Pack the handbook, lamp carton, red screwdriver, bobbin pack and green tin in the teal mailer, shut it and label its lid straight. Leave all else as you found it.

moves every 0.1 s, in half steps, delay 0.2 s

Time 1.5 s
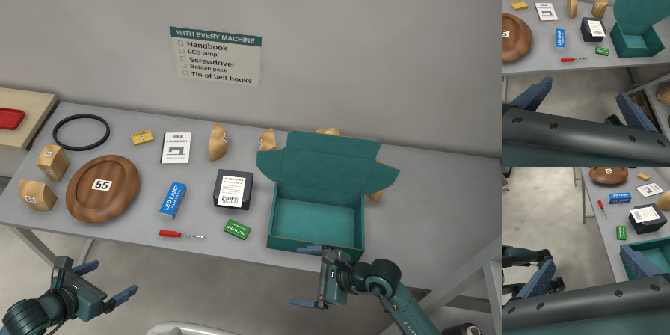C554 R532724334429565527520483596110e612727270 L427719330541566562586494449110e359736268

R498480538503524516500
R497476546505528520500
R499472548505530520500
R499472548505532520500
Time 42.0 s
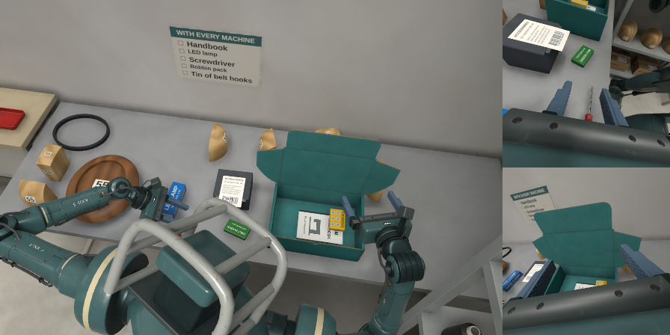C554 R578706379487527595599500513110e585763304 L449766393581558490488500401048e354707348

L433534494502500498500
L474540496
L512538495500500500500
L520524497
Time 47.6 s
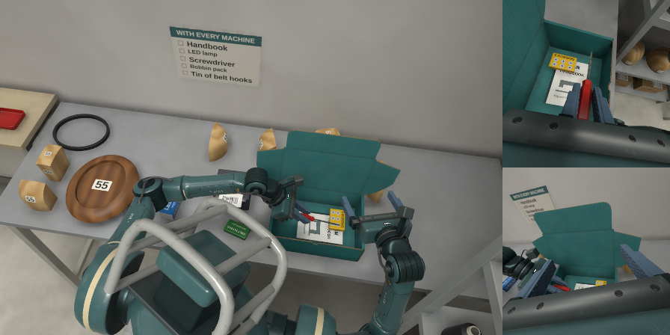C554 R578706379487527595599500513110e585763304 L553755388570570488483500401021e442730393

hold
L498500502
hold
hold
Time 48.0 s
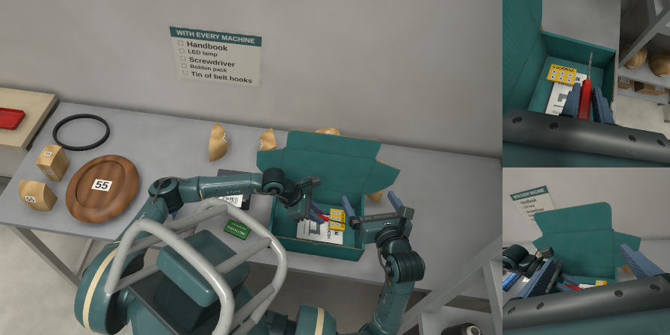C554 R578706379487527595599500513110e585763304 L559755388570571488483500401021e446729392

hold
L498528500
L498556502
L498574502
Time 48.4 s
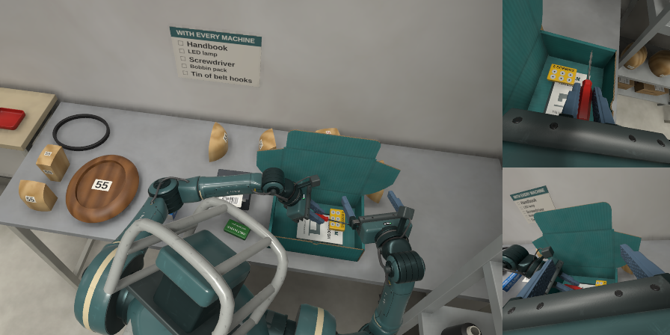C554 R578706379487527595599500513110e585763304 L559756388570570488483500401021e445729392

L498576502
L496574500
L498564500
L498548500
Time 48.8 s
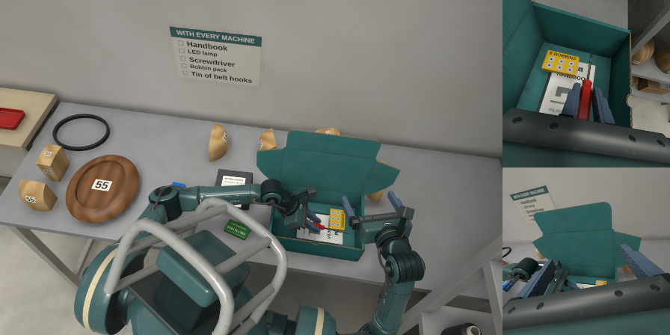C554 R578706379487527595599500513110e585763304 L558772388570570488483500401021e444736390

L500530500
L500514500
L500506500500500502500
hold
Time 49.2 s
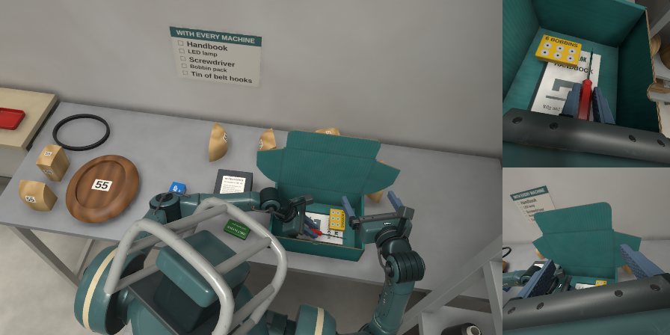C554 R578706379487527595599500513110e585763304 L558781388570570488483500402021e444741387

hold
L500502500500502502510
L500502500500500502509
L500502500500500500500
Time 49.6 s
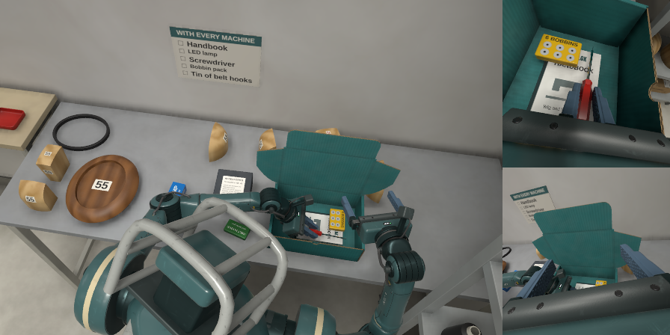C554 R578706379487527595599500513110e585763304 L558781388570570488483500402021e444741387

hold
hold
hold
L500466500500500500540
L500430500500500500540
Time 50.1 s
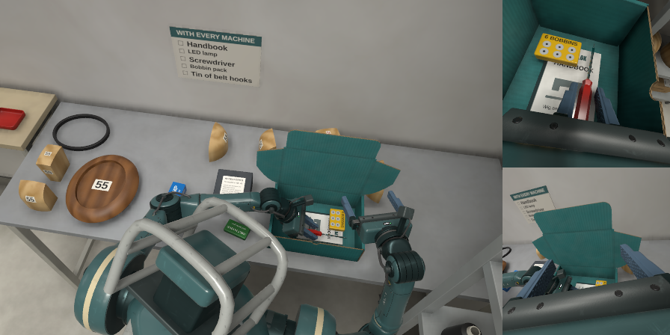C554 R578706379487527595599500513110e585763304 L558781388570571488482500402030e444741387

L498410500500498500540
L492408499500494500540
L472424496498484500540
L451450491498472502540
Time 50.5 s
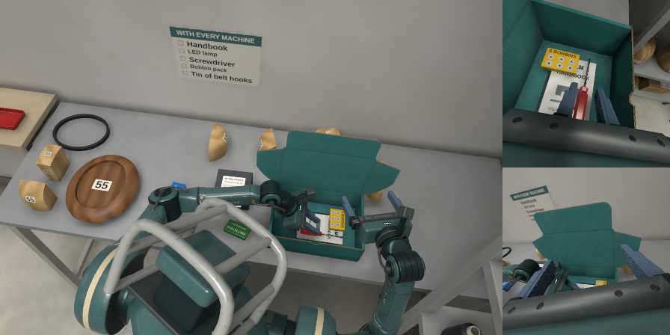C554 R578706379487527595599500513110e585763304 L558769388570571488483500401030e444736390

L439470492500464502540
L437482492500462502540
L435492492498462502540
L435498492498462502500
